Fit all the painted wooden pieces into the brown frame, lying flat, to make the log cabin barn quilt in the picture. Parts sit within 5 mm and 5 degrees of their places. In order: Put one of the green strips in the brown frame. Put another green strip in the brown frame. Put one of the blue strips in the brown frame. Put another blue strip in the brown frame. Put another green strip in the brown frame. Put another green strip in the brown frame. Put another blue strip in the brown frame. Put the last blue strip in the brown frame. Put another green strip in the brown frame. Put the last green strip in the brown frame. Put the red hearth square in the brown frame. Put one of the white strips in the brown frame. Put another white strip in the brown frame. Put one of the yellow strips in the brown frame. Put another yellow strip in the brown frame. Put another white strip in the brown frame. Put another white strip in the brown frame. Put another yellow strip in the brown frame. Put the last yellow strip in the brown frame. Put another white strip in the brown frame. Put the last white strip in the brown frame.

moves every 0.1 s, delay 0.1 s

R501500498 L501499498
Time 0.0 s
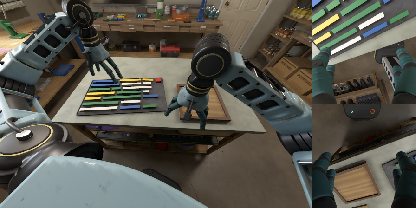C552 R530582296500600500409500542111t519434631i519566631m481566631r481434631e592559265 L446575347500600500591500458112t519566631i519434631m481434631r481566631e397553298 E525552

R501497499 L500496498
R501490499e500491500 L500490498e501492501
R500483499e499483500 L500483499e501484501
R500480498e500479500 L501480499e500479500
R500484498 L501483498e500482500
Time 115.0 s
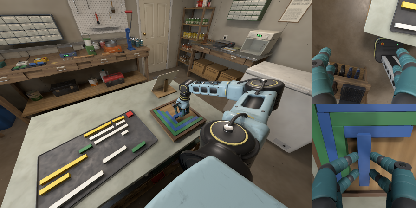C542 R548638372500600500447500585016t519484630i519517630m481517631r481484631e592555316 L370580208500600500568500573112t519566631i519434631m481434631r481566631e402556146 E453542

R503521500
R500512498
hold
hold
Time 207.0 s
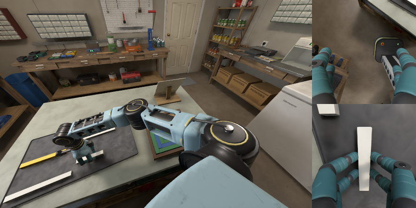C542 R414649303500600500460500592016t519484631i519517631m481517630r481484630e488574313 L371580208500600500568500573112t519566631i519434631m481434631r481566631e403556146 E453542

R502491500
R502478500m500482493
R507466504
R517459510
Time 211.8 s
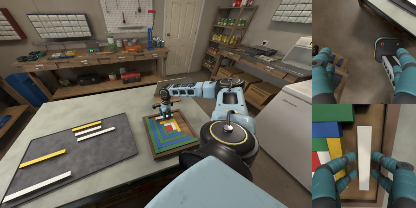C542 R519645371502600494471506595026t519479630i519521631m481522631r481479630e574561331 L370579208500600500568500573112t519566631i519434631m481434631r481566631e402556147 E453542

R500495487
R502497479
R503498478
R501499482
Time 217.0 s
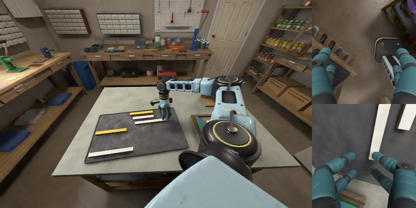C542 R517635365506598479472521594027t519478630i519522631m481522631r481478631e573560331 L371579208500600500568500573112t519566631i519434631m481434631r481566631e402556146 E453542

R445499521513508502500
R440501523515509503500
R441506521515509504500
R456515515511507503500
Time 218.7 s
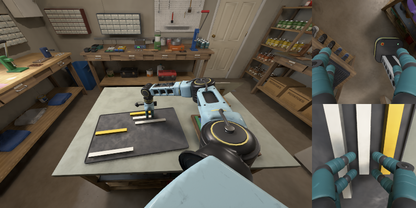C542 R492647375500600500485500599027t519478630i519522631m481522631r481478631e554566338 L371579208500600500568500573112t519566631i519434631m481434631r481566631e403556146 E453542

hold
R501500499
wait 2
Rt500503500i500495500m500496500r500504500
hold
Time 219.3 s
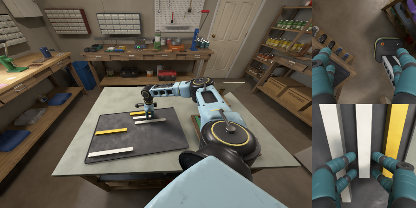C542 R492648375500600500485500599027t519478630i519522631m481522631r481478631e553565338 L371579208500600500568500573112t519566631i519434631m481434631r481566631e403556146 E453542

Rt500503500i500495500m500496500
Rt500503500i500496500m500496500r500504500
Rt500503501i500499500m500496501
Rt500499500m500499500r500499500
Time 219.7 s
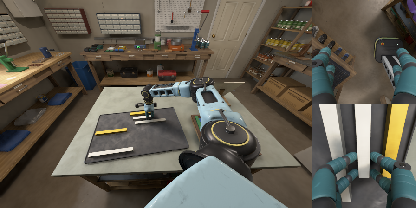C542 R492648375500600500485500599019t519482631i519518631m481518631r481482631e553565338 L371579208500600500568500573112t519566631i519434631m481434631r481566631e403556146 E453542

Rt500503499i500491497m500493497r500506498
Rt500508497i500484494m500486494r500514495
Rt500512495i500480491m500481492r500520492
Ri500482492m500483493
R501492499
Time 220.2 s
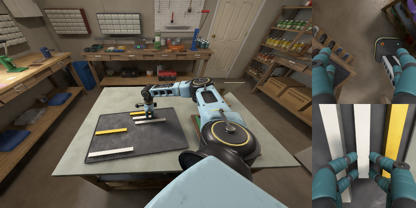C542 R492648375500600500485500599016t519482630i519515631m481516630r481483631e553565338 L371579208500600500568500573112t519566631i519434631m481434631r481566631e403556146 E453542

R501478499
R508466499500498500500
R520459497500495500500
R538465495500489500500
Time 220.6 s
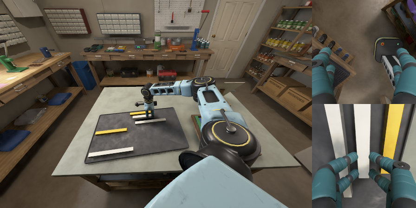C542 R492643375500600500485500599016t519483630i519515631m481516630r481483630e555564338 L371579208500600500568500573112t519566631i519434631m481434631r481566631e403556146 E453542

R555477492500484500500
R568489491499480499500
R574496490499479499500
R576498489499478499500
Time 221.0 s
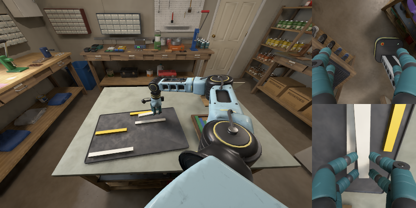C542 R506635373500600501471499596016t519483630i519515631m481516630r481483630e569560333 L371579208500600500568500573112t519566631i519434631m481434631r481566631e403556146 E453542

R577499489499478500500
R577499489499477500500
R577500489499477500500
R578500488500477499500
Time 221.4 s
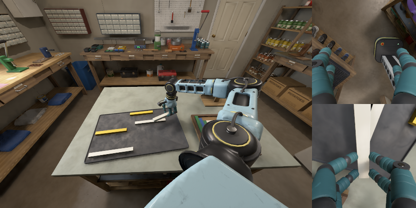C542 R529634370499600500449499586016t519483630i519515631m481516630r481483630e586557323 L371579208500600500568500573112t519566631i519434631m481434631r481566631e402556146 E453542

R577500489500478499500e534493459
R577499488500478499500
R576499489500478499500
R576500489499478500500
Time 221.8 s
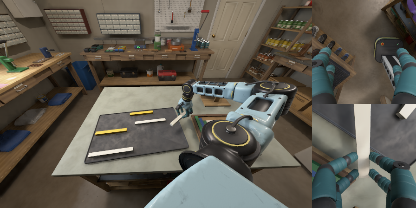C542 R553634367500600500430499571016t519483630i519515631m481516630r481483630e597555309 L370579208500600500568500573112t519566631i519434631m481434631r481566631e402557147 E453542

R576500489499478499500
R576499489500477499500
R576499489500477499500e512496469
R576499489500477500500e510500472
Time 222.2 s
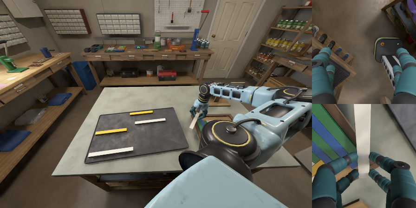C542 R576635364500600500415500553016t519483630i519515631m481516630r481483630e603552298 L370579208500600500568500573112t519566631i519434631m481434631r481566631e402557147 E453542

R576499489500478500500e508503476
R576499489500478500500
R576500489500478499500
R576500489500477499500
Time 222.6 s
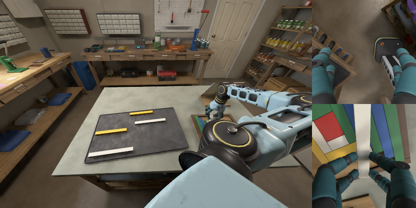C542 R600634361499600500405499531016t519483630i519515631m481516630r481483630e606552290 L370579208500600500568500573112t519566631i519434631m481434631r481566631e402557147 E453542

R576500489500477499500
R568506490500480499500
R554517492500484499500
R536526494501489499500
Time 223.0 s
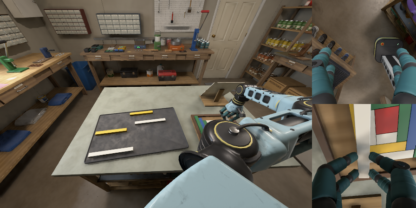C542 R623635358499600499400499507016t519483630i519515631m481516630r481483630e606555288 L370579208500600500568500573112t519566631i519434631m481434631r481566631e402557147 E453542

R520528497
R508522499
R503513499
hold
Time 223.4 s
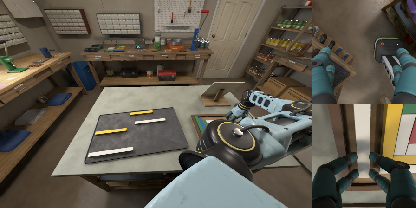C542 R632643356499600500400499497016t519483630i519515631m481516630r481483630e605560291 L370579208500600500568500573112t519566631i519434631m481434631r481566631e402557147 E453542

R500501499500500499500
hold
hold
hold
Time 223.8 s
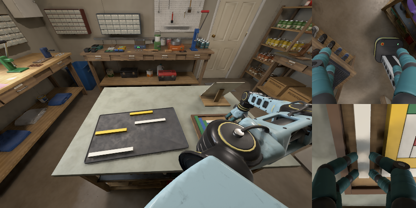C542 R632644356500600500400500497016t519483630i519515631m481516630r481483630e605560291 L370579208500600500568500573112t519566631i519434631m481434631r481566631e402557147 E453542

hold
R499500500
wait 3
Rt500508497i500487495m500487495r500514494
Rt500503499i500496498m500496498r500505498
Rt500499500i500501500m500501500r500499500
Rt500497500i500503500m500503500r500497500
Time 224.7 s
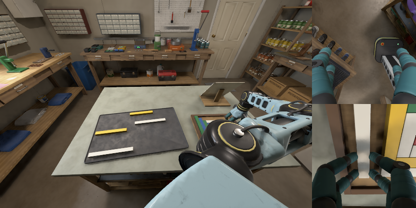C542 R632645356500600500400500497017t519482630i519516631m481517631r481483630e605560291 L370579208500600500568500573112t519566631i519434631m481434631r481566631e402557147 E453542

R500499499
hold
R501498499500500502500t500501500i500503500m500502500r500499500
R503495496499500512500t500500501m500502500r500498500
R505491493499500523500t500499501i500503500m500503500
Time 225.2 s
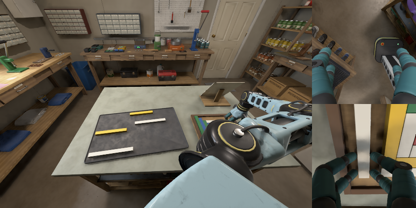C542 R632644356500600500400500497022t519480630i519519631m481519631r481480630e605560291 L370579208500600500568500573112t519566631i519434631m481434631r481566631e402557147 E453542

R504491486500500523500
R503494479t500498500
R501496476
R500498476
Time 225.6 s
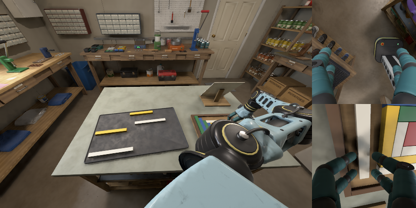C542 R633642353479598499402479497026t519479631i519522631m481522631r481478630e604564292 L370579208500600500568500573112t519566631i519434631m481434631r481566631e402557147 E453542

R495498483
R489500490
R483500494
R480500496
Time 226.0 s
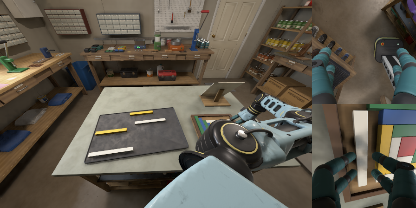C542 R632642348478598500403478497027t519478631i519522631m481522631r481478630e606563286 L370579208500600500568500573112t519566631i519434631m481434631r481566631e402557147 E453542

R482500496
R487499495
hold
R497499497
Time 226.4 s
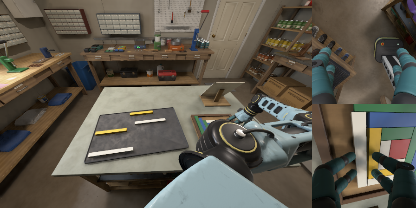C542 R627642346478598500402478497027t519478631i519522631m481522631r481478630e607562282 L370579208500600500568500573112t519566631i519434631m481434631r481566631e402557147 E453542

R499500498
hold
hold
R498488500499501500500r500500501
R493477502499503500500
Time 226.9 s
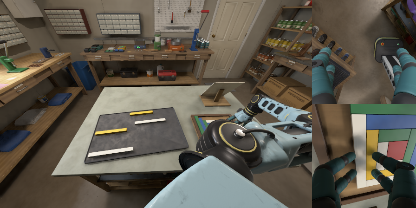C542 R626642346478597500403478497028t519478631i519522631m481522631r481478630e607561281 L370579208500600500568500573112t519566631i519434631m481434631r481566631e402557147 E453542

R476475507498507499500t500502500i500496500m500497500r500503500
R455480511498512498500t500500501i500500501m500500501r500499500
R438489515497516497500i500501500r500499500
R430495517496519497500t500499500i500502500m500501500r500499500
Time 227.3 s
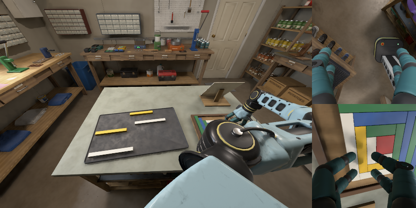C542 R620636347479598499402479504025t519479631i519520631m481521631r481479631e608557280 L370579208500600500568500573112t519566631i519434631m481434631r481566631e402557147 E453542

R426498518496520498500
R425499518496520498500
R424500518497520498500
R424500518497520498500e494495527
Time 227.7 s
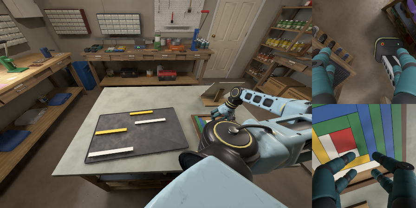C542 R598634353483598499404483524028t519478631i519522631m481522631r481478631e607552282 L370579208500600500568500573112t519566631i519434631m481434631r481566631e402557147 E453542

R424500518497520498500e492500532
R425499518497520498500
R425499518498521497500
R426500518498521497500
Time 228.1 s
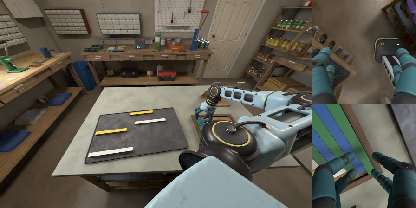C542 R575635359486599499411488545028t519478631i519522631m481522631r481478631e605552292 L370579208500600500568500573112t519566631i519434631m481434631r481566631e402557147 E453542

R425500517498521498500
R425500517498520498500
R425500517498520498500
R426499517499520497500
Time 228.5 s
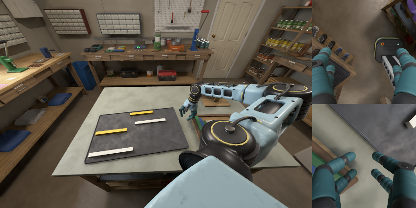C542 R552635365489599499423492564028t519478631i519522631m481522631r481478631e599553307 L370579208500600500568500573112t519566631i519434631m481434631r481566631e402557147 E453542

R426499518499521497500
R426499517499521497500
R426499517499521498500
R426499517500520498500
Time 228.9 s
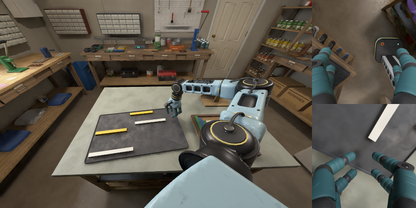C542 R529635371493600499439497579028t519478631i519522631m481522631r481478631e586557322 L370579208500600500568500573112t519566631i519434631m481434631r481566631e402556146 E453542

R426499517500520497500
R425499518500520497500e435510531
R426499518500520497500
R426499518501521497500
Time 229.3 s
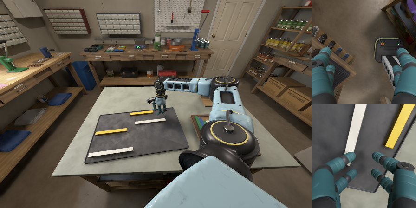C542 R506635376496600499458500591028t519478631i519522631m481522631r481478631e568562334 L371579208500600500568500573112t519566631i519434631m481434631r481566631e403556146 E453542

R428501518501520497500
R433506516502519497500
R450516511502514498500
R470524506
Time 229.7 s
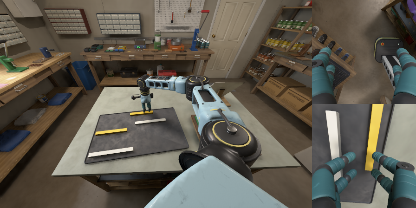C542 R483635382500600498478501598028t519478631i519522631m481522631r481478631e545564339 L371579208500600500568500573112t519566631i519434631m481434631r481566631e403556146 E453542

R488521503
R498513502
hold
hold
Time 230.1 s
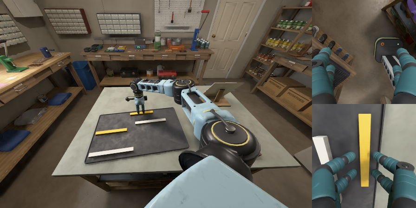C542 R475642384501600500485500599028t519478631i519522631m481522631r481478631e534568339 L371579208500600500568500573112t519566631i519434631m481434631r481566631e403556146 E453542

hold
hold
R501500499
hold
